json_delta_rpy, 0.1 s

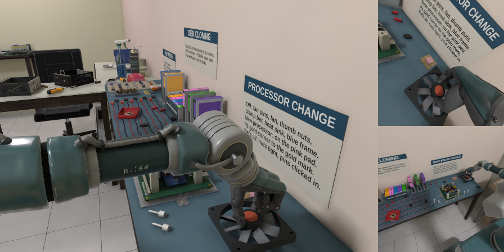R 635 -418 65, 0 0 -100, 96 29 0, 34, tips 15 23 124, 24 72 125, 6 73 125, -10 41 58, -21 39 53. Base. Camera 371 -772 429, 34 86 -38, 93 -37 -1

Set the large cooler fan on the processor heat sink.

{"arm": {"position": {"x": -3.9, "y": 18.1, "z": 8.2}, "grip": 0.20}}
